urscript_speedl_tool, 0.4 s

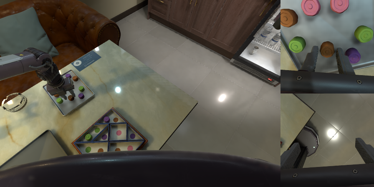R 428 210 343, 0 100 1, 100 0 3, 110. L -397 657 378, 0 100 -1, 93 0 38, 36. Base. Camera 695, 0 86 52, 100 0 0

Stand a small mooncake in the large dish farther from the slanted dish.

speedl(in_tool([0.000, 0.000, 0.000, 0.00, 0.00, 0.00]), a=5) # right
rq_move(0) # right
speedl(in_tool([-0.001, -0.001, 0.017, 0.00, 0.00, 0.00]), a=5) # left
rq_move(191) # left
set_base([0.000, 0.000, 0.000])
